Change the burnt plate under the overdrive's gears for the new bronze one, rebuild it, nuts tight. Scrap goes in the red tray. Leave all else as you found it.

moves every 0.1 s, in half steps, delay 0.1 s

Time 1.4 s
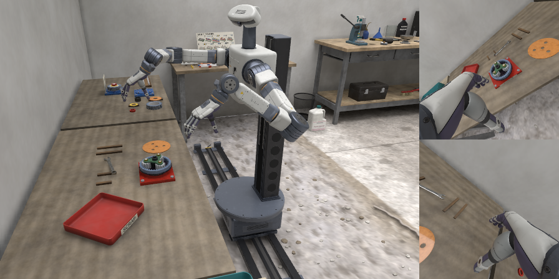C526 R405626628500600500403500476096t515488623i521606624m504606625r487607622l472604602e446590716 L490631534500600500597500524096t515512623i521394624m504394625r487393622l472396602e582628539

hold
B500502502
B500509506
B500518511
B500527517
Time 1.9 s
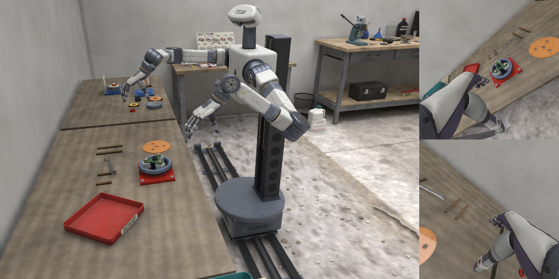C526 R406626625500600500403500475096t515488623i521606624m504606625r487607622l472604602e446590714 L492630531500600500597500525096t515512623i521394624m504394625r487393622l472396602e583628538

B501535523
B502543529
B502551533
B503558537
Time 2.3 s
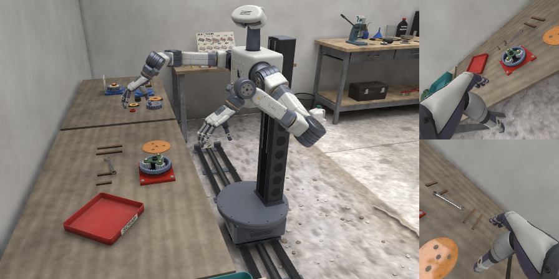C526 R413626599500600500405500468096t515488623i521606624m504606625r487607622l472604602e447590693 L506631511500600500595500532096t515512623i521394624m504394625r487393622l472396602e594628527

B506562540
B509567543
B511569545
B513570546
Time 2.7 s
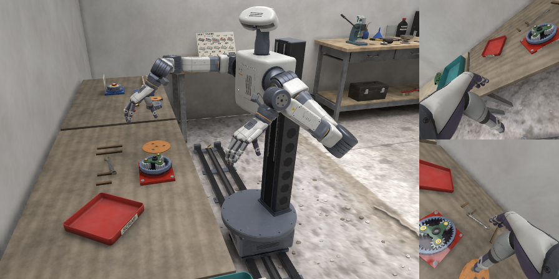C526 R428626555500600500410500457096t515488623i521606624m504606625r487607622l472604602e450590654 L530631479500600500590500543096t515512623i521394624m504394625r487393622l472396602e616628506

B515570546
B518569546
B520567545
B521563543
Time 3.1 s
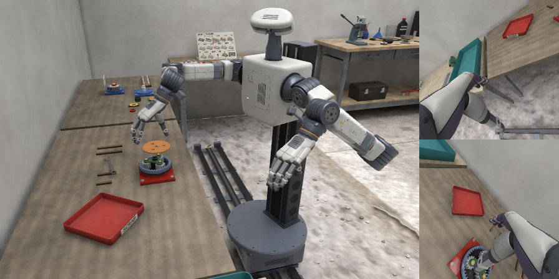C526 R447626507500600500416500445096t515488623i521606624m504606625r487607622l472604602e455590608 L558631445500600500584500555096t515512623i521394624m504394625r487393622l472396602e640628484

B522559541
B521553537
B520546533
B518539528
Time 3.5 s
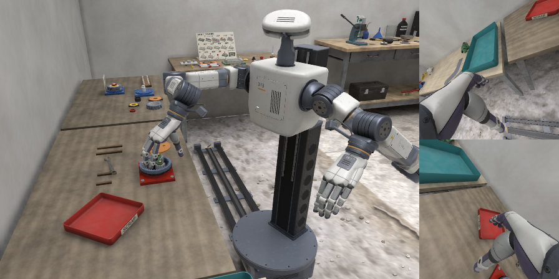C526 R465626467500600500423500436096t515488623i521606624m504606625r487607622l472604602e462590567 L583631419500600500577500564096t515512623i521394624m504394625r487393622l472396602e660628466

B516532524
B513524518
B509516512
B504508506
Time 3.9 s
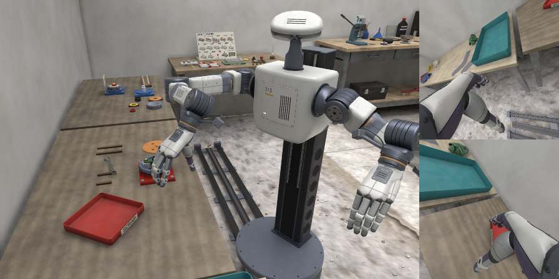C526 R475626445500600500427500431096t515488623i521606624m504606625r487607622l472604602e467590543 L596631405500600500573500569096t515512623i521394624m504394625r487393622l472396602e672628457

hold
hold
hold
hold
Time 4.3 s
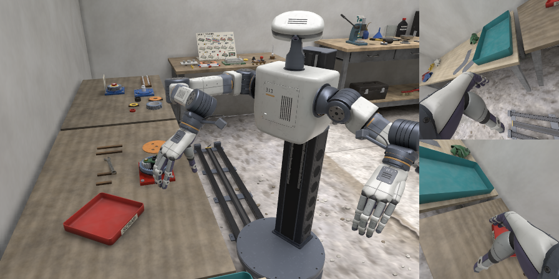C526 R476626445500600500428500431096t515488623i521606624m504606625r487607622l472604602e468590540 L597631405500600500572500569096t515512623i521394624m504394625r487393622l472396602e674628455

hold
hold
hold
hold
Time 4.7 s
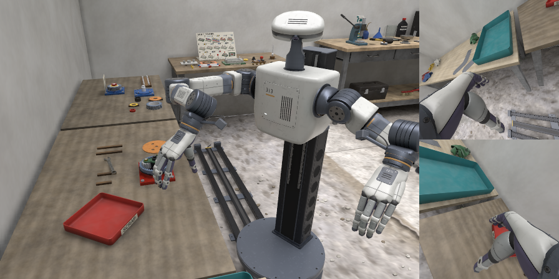C526 R476626444500600500428500431096t515488623i521606624m504606625r487607622l472604602e468590540 L597631405500600500572500569096t515512623i521394624m504394625r487393622l472396602e674628455

Rm500498500
Ri498500500m500481499r500489501l500498501
Ri496500500m500456485r500458494l502476507
Ri495500500m502445462r502437467l506446496
Rm502459456r503450448l507439468
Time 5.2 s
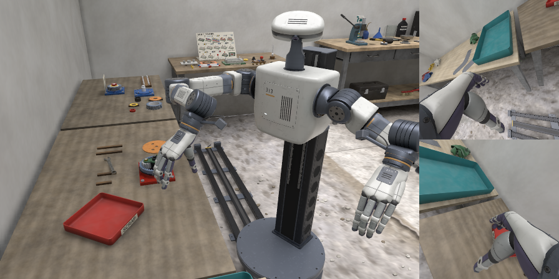C526 R476626444500600500428500431091t515488623i519606624m504583622r487590622l472597606e468590540 L597631404500600500572500569096t515512623i521394624m504394625r487393622l472396602e674628455

Ri498500500m502483469l505462455
Rl501489465
Rm500499494l500500486
Rt500501500i500499500m500500496r500501495l500501494
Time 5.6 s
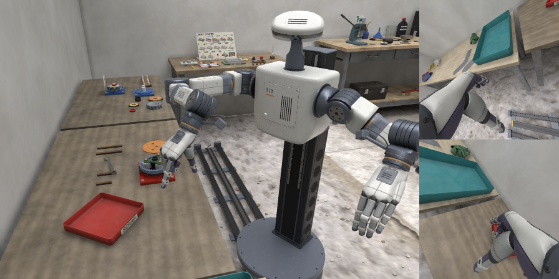C526 R476626444500600500428500431072t515488623i516605624m506544579r490540571l479538566e468590540 L597631405500600500572500569096t515512623i521394624m504394625r487393622l472396602e674628455

R497502508500510500500t500512501i500489501
R493504519500524500500t500514501i500488501
R485506540500548500500t500513499i500485495r500500499
R479510561500574500500t500511493i500486488
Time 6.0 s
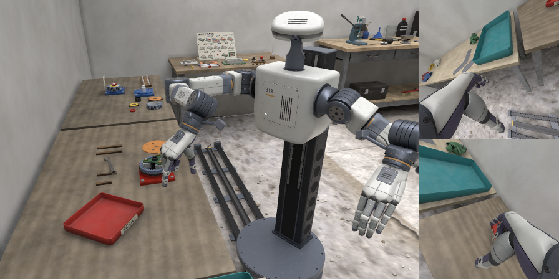C526 R476626446500600500423500436057t515498624i516595625m506544575r490541567l478539560e468590540 L597631404500600500572500569096t515512623i521394624m504394625r487393622l472396602e674628455

R475514577500592500500t500513485i500487484e500486502
R472516582502600500500t501510485i501490488e504460503
R470514582502600500500t501511489i501490494e508438501
R470512582502600500500t501511495i501490498e512432502
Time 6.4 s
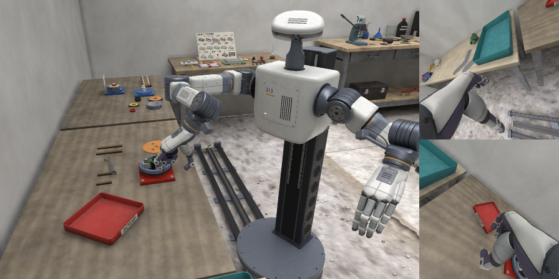C526 R471629459500600499401500487032t516514611i516577609m506544575r490541566l479539560e467586541 L597631405500600500572500569096t515512623i521394624m504394625r487393622l472396602e674628456

R472512582502602500500t501509498i501495500e513434504
R469514584502602500500t501508499i501495500e513440506
R469514584502602498500t499498499i500498499m500500499l500500499e510446510
R469514584502602498500t500503498i501492497m500500497r500500497l501500498e510448514
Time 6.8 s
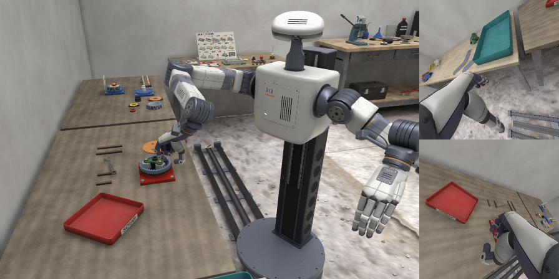C526 R465632476500600499415500553016t517525606i517569608m506544575r490541566l479539560e469574542 L597631405500600500572500569096t515512623i521394624m504394625r487393622l472396602e674628455

R469512584500604498500t500500501i500498500m501500500r500499500l501500500e507452517
R472512582500602500500t501502501m500500501r500500501e493474527
R470512582500602500500t500501500i500499501r500500501l500500501e474498542
R469514584500602498500t500507497i501493497m500500498r500501498l500501498e462514554
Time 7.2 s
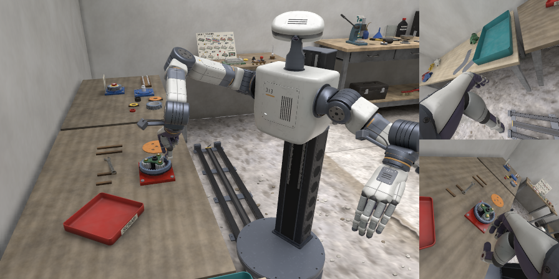C526 R460634492500600499469501595013t517526606i518565607m507544574r490540566l479539559e470565546 L597631404500600500572500569096t515512623i521394624m504394625r487393622l472396602e674628455

R469516584500602498500t500501500i500501500m500500501r499500500l500501500
R469516584500602498500t500500501m500500501r500500501
R472516580500598498500l500500501
R472518578502598500500
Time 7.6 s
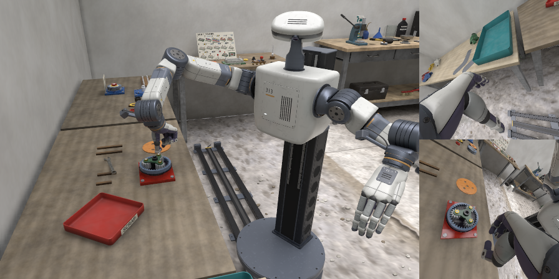C526 R454637508500600499537501593009t517529606i518564607m506543574r490540566l479540559e462568559 L597631405500600500572500569096t515512623i521394624m504394625r487393622l472396602e674628455

R476526569502598500500
R478534559500600500500
R484548544500598500500
R491560527500594500500e483546586
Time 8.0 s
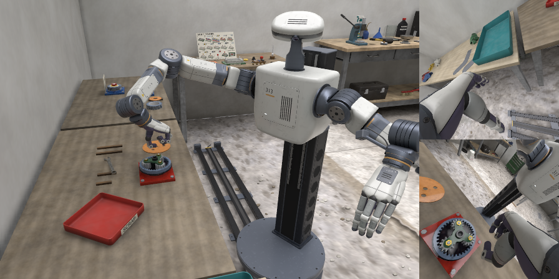C526 R449642522500600500587500549011t517529606i518566607m506543574r490540566l479540559e456573579 L597631405500600500572500569096t515512623i521394624m504394625r487393622l472396602e674628455

R498558510500578500500e488546569
R500548502498560500500e494532550
R500530500498536500500e498514526
Re500506514
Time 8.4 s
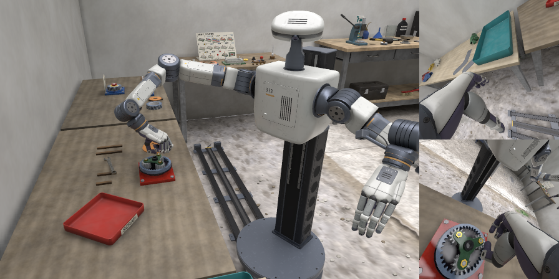C526 R448653526500600500600500496011t517529606i518566607m506544574r490540566l479540559e453580592 L597631405500600500572500569096t515512623i521394624m504394625r487393622l472396602e674628455

hold
hold
hold
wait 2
R499512496
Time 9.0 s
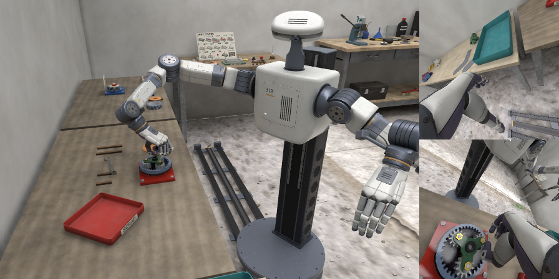C526 R448655526500600500599500489011t517529606i518566607m506543574r490540566l479540559e453581594 L597631405500600500572500569096t515512623i521394624m504394625r487393622l472396602e674628455

R497522493
R497530495
R496528497
R498520500
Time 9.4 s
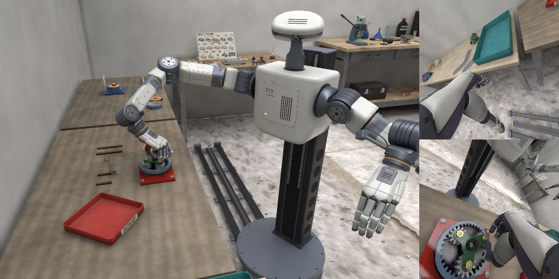C526 R447659525500600500599500489011t517529606i518566607m506543574r490540566l479540559e453583593 L597631404500600500572500569096t515512623i521394624m504394625r487393622l472396602e674628455

hold
hold
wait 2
R500504500
R500506500
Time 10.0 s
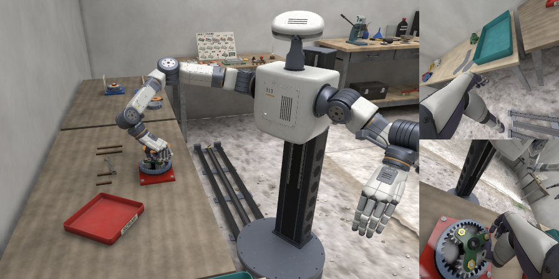C526 R447661525500600500599500490011t517529606i518566607m506543574r490540566l479540559e453584592 L597631405500600500572500569096t515512623i521394624m504394625r487393622l472396602e674628455

R500510500
R500510498
R500510500502500500500
R500508500
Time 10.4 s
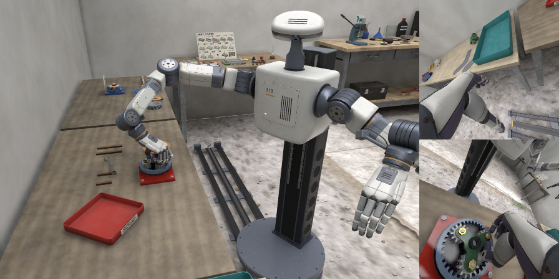C526 R447662525500600500599500490011t517529606i518566607m506543574r490540566l479540559e453585592 L597631405500600500572500569096t515512623i521394624m504394625r487393622l472396602e674628455

R500510500
R502510500
R500498500
Rt500499502
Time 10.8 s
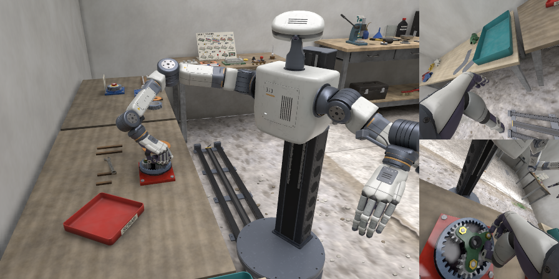C526 R447663525500600500599500489010t517529605i518566607m506543574r490540566l479540559e453585591 L597631405500600500572500569096t515512623i521394624m504394625r487393622l472396602e674628455

hold
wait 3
R502500502t500505500i500496501
R502500502498500500500
Ri500495500
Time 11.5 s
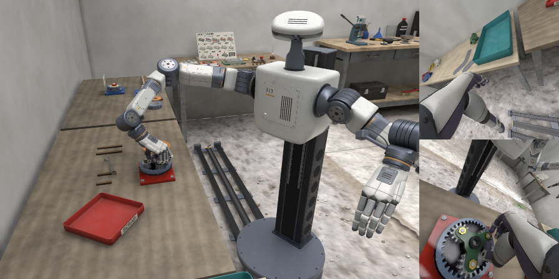C526 R447663525500600500599500490010t517529607i518565608m506543574r490540566l479540559e453585591 L597631404500600500572500569096t515512623i521394624m504394625r487393622l472396602e674628455

R500500500i500499500
Ri500500499
R500500500500496498500t501499499i501496498r500500499
R500500500500476500500t501502497i502492496m500500497r500500497l500500498
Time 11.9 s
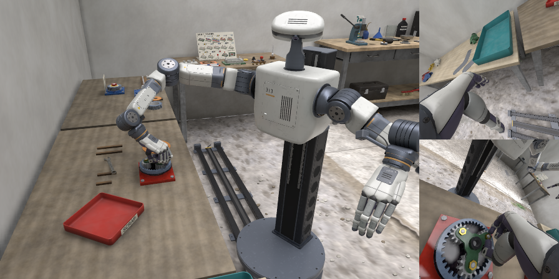C526 R447663525500600500599500490005t517533607i518563608m506543574r490540566l479540559e453585592 L597631405500600500572500569096t515512623i521394624m504394625r487393622l472396602e674628455

R500500500500450500500t501507496i502489495
R500500500500416502500m500500497r500500497l501500497
R500500502500392500500t501508497i502489495m500500497r500500497
R498500502500420500500t500507497i502488494m500500497r500500497l501501498
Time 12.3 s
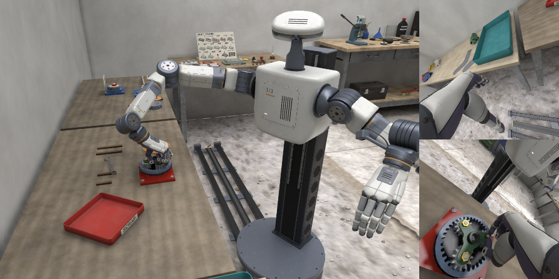C526 R448663525500600499596500529003t518534605i518562608m506544571r490540563l479540557e453585585 L597631404500600500572500569096t515512623i521394624m504394625r487393622l472396602e674628455

R496500501502462500500m500500497r500500497l500500498
Rm500500497r500500497l500500498
Rm500500497l500500498
Rm500500497r500501497l500501498
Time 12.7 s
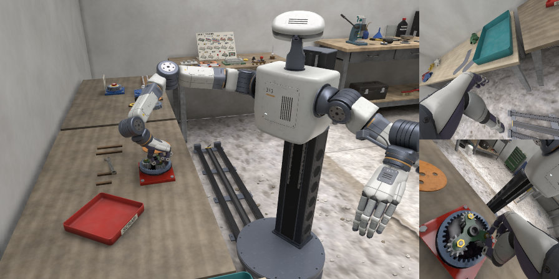C526 R448662525500600500585500553002t518536605i518562609m506544567r491540559l479540554e453585578 L597631404500600500572500569096t515512623i521394624m504394625r487393622l472396602e674628455

R498502500500500500500t500505498m500500497l500501498
Rm500501498r499501498l500501498
Rm500501498r499501499
Rm500501499r499501499l500501499
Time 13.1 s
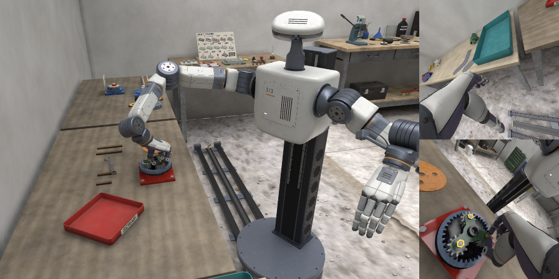C526 R449662525501600500585500553002t518535605i518561609m506544564r490541557l478541552e453585578 L597631405500600500572500569096t515512623i521394624m504394625r487393622l472396602e674628455

Rr500502499
hold
hold
hold
Ri503488493
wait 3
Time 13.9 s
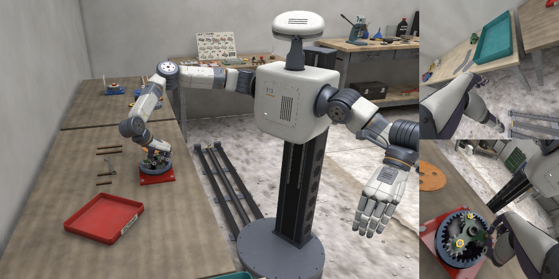C526 R449662524501600500585500553003t518535605i519561609m506545563r490543556l478542551e453585578 L597631404500600500572500569096t515512623i521394624m504394625r487393622l472396602e674628455

hold
Rt501505498
hold
hold
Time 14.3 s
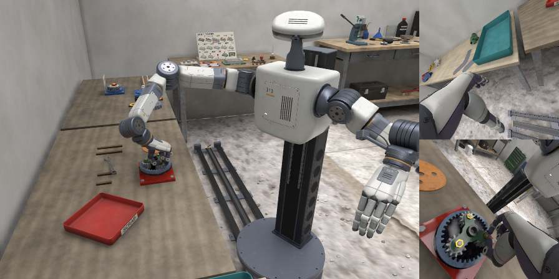C526 R449662524501600500585500553002t517536605i520561609m506545563r490543556l478542551e453585578 L597631404500600500572500569096t515512623i521394624m504394625r487393622l472396602e674628455

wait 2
Ri501488492
Rt502505498
hold
Rt502507496i501491496
R498500500
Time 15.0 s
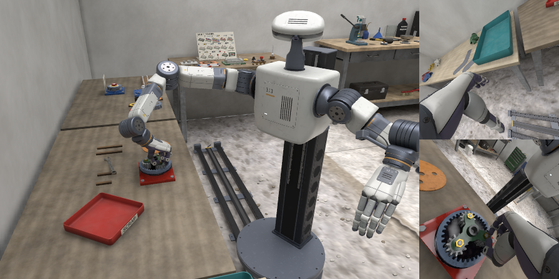C526 R449663524501600500585500553000t517536605i519557606m506545563r490543556l478542551e453585578 L597631404500600500572500569096t515512623i521394624m504394625r487393622l472396602e674628455

Rt501508496
Ri502491496
Rt501508496
R497502504i502491496
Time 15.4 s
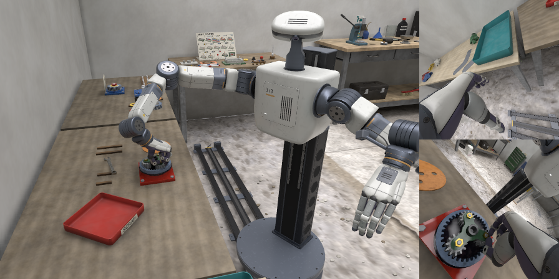C526 R449662524501600500585500553000t517537605i519556607m506545563r490543556l478542551e453585578 L597631404500600500572500569096t515512623i521394624m504394625r487393622l472396602e674628455

Rt500504498i500495498
Rt500500499i499500500
Rt500498500i499503499
Rt501495501i500505500
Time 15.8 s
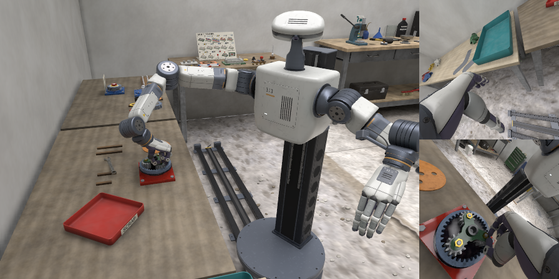C526 R449662524500600500585500553000t517537605i519556607m506545563r490543556l478542551e453585578 L597631404500600500572500569096t515512623i521394624m504394625r487393622l472396602e674628455

Rt501493501i499509500m500499503r500499502l500499501
Rt500494501m500500506r500497503l501498505
Rm500500506r500499505l500499503
Rm500500506r500499503l501498504
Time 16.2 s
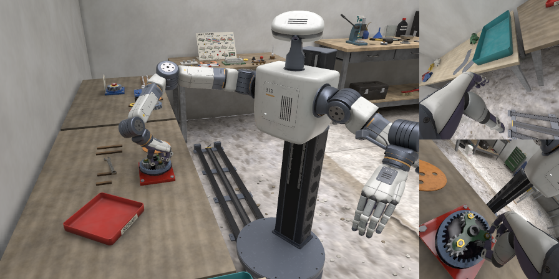C526 R449663525500600500585500553010t517530606i518565607m506544567r490541558l478540554e453585578 L597631405500600500572500569096t515512623i521394624m504394625r487393622l472396602e674628455

Rt500499500m500499505r500500502l501498503
Rm500499504r500500502l501498503
R498498502500510500500r500500502l500500502
R493498505500526500500r500500502
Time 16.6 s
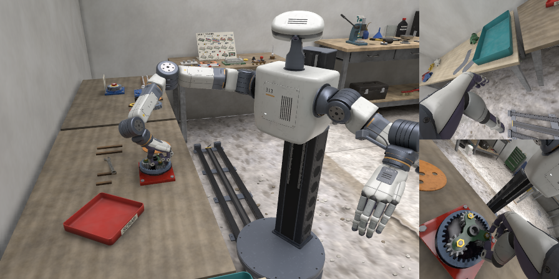C526 R449663525500600500585500553011t517529606i518566607m506543573r490541562l479538557e453585578 L597631405500600500572500569096t515512623i521394624m504394625r487393622l472396602e674628455

R491498507500552500500m500500501r500500502l500500501
R493500507500576500500r500500502l500500502
R495500503500582500500r500500502
R498500502500570500500r500500502
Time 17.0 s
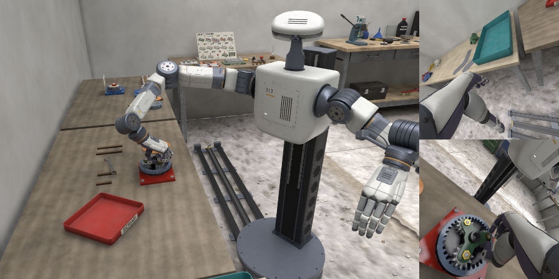C526 R447663526500600500599500517011t517529606i518566607m506543574r490541564l478539559e453586584 L597631404500600500572500569096t515512623i521394624m504394625r487393622l472396602e674628455

R498500500500544500500
hold
R500500498500506500500
hold
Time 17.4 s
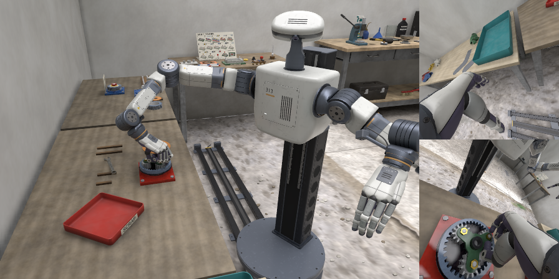C526 R447663526500600500599500490011t517529606i518566607m506543574r490541566l478539560e453586592 L597631405500600500572500569096t515512623i521394624m504394625r487393622l472396602e674628455

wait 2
Rt500505500i500496500
R500500498
Ri500496500
Ri500496500
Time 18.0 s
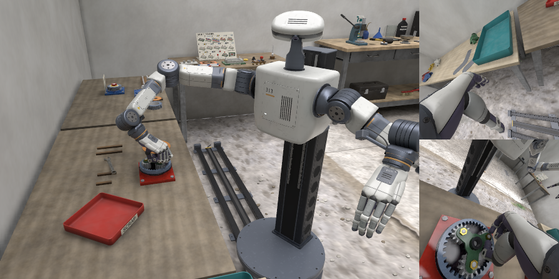C526 R447662525500600500599500489006t517532606i518563607m506543574r490541566l478539560e453586593 L597631405500600500572500569096t515512623i521394624m504394625r487393622l472396602e674628455

Ri500496500
R500500500500496500500t500497500i500496500
R500500500500476500500t500498500i500499500e500494476
R500500500500448502500t501502498i501497498m500500498r500500499l501501498
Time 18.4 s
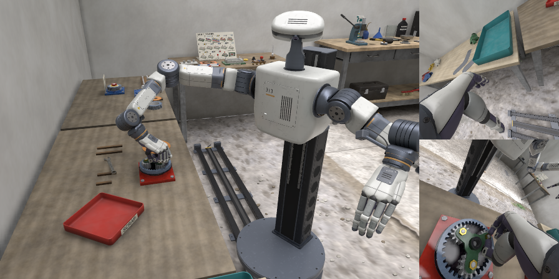C526 R447662525500600500600500490003t517533606i518560608m506543574r490541566l478539560e453586592 L597631405500600500572500569096t515512623i521394624m504394625r487393622l472396602e674628455

R502500500500416502500t501507497i501494496m500500497r500500497l501500497
R502502500500390500500t501509496i502492495m500500497l501500497
R500502502500376500500m500500497r500500497l501500497e509488426
R500502502500372500500t501508497i502490495m500500497r500500497
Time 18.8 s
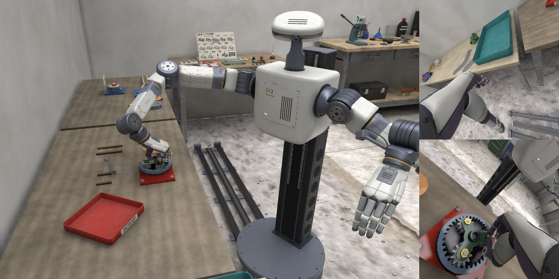C526 R448662525500600499592501540001t518535605i518559607m506543572r490541563l479539557e453586582 L597631404500600500572500569096t515512623i521394624m504394625r487393622l472396602e674628455

R498500502502372500500m500500497l500500498
R497502504502376500500m500500497r500500497l500500498
R496502501502396500500m500500497l500500498
R496502501500424502500m500500497r500500497l500501498e504478499
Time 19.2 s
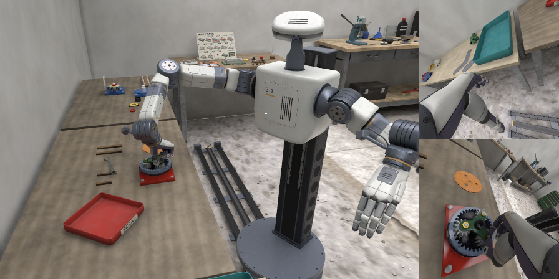C526 R448662526500600500528500596000t517536605i518560608m507543568r491540560l479539555e455582573 L597631405500600500572500569096t515512623i521394624m504394625r487393622l472396602e674628455

R494502499500456500500
Rm500501498r499501498l500501498
hold
hold
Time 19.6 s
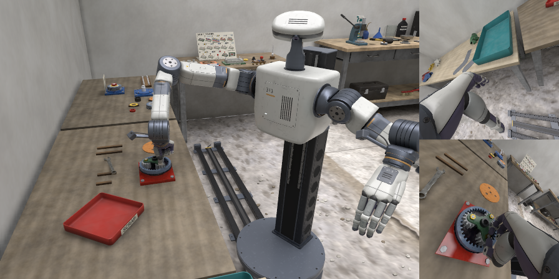C526 R448662526500600500493500600001t517536605i518560608m507544565r490541558l479540552e455579572 L597631405500600500572500569096t515512623i521394624m504394625r487393622l472396602e674628455

R498502500500500500500m500501499r500501499l500501499
hold
hold
hold
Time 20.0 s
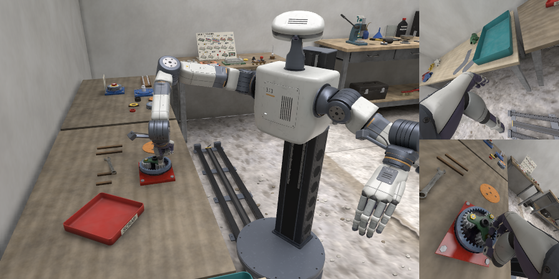C526 R448662526500600501492499600001t517536605i518559608m506545563r490542556l478541551e455579572 L597631405500600500572500569096t515512623i521394624m504394625r487393622l472396602e674628455

R500500500500500500500
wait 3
Rt502505498i501493497r500501500
Rt500502499i500498499
Rt500499500i500501500r500499500
Rt500496500i500504500r500499500
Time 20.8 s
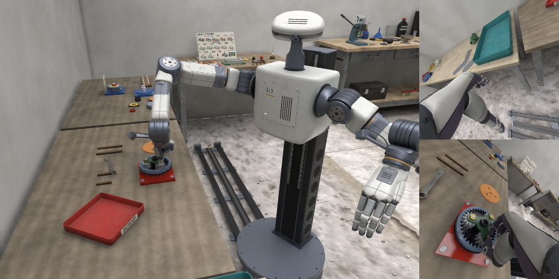C526 R448662527500600501492499600002t517536605i518559608m506545563r490543556l478541551e455579573 L597631405500600500572500569096t515512623i521394624m504394625r487393622l472396602e674628455

Rt500494500i500506500m500500501
Rt500494501i499506500m500499505r500499502l501498502
Ri499503500m500498507r500499506l500498505
Rm500499508l500499504
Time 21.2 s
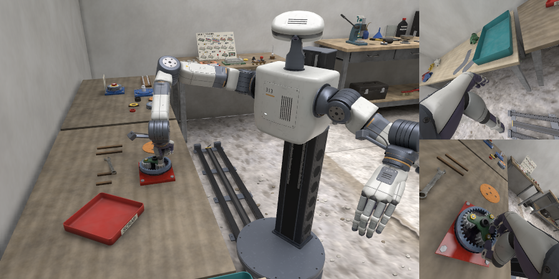C526 R448662526500600501492499600010t517530606i518566608m506544566r490541557l479540552e455579572 L597631405500600500572500569096t515512623i521394624m504394625r487393622l472396602e674628455

Rl500499503
Rm500500504r500500502l501500504
R498498500r500500502
R496486499498504502500r500500502
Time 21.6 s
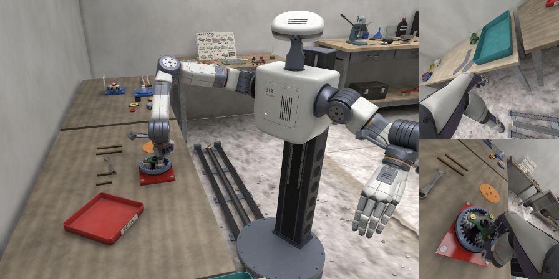C526 R448662526500600501492499600011t517529606i517566608m506543573r490540563l479539557e455579572 L597631405500600500572500569096t515512623i521394624m504394625r487393622l472396602e674628455

R486476500498514502500r500500502l500500502
R458476507498552500500r500500502
R432486517500586500500
R423500521500598500500
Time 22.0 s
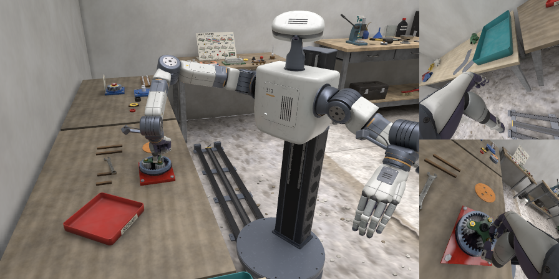C526 R443658527500600500514500599011t517529606i517566608m506543574r490540565l479539560e455578574 L597631405500600500572500569096t515512623i521394624m504394625r487393622l472396602e674628455

R434512517500584500500
R462524510500552500500
R487526504
R500518500
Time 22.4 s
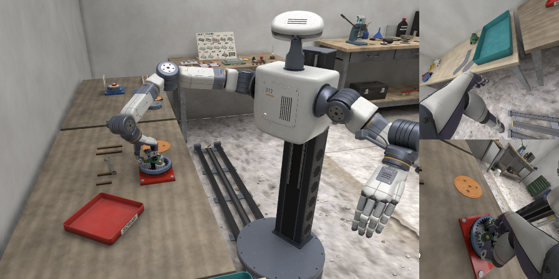C526 R432661530500600500559500581011t517529606i517566608m506543574r490540566l479539560e454585574 L597631405500600500572500569096t515512623i521394624m504394625r487393622l472396602e674628455

hold
R500502500
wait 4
R502500500t500505500i500495500
R502500502
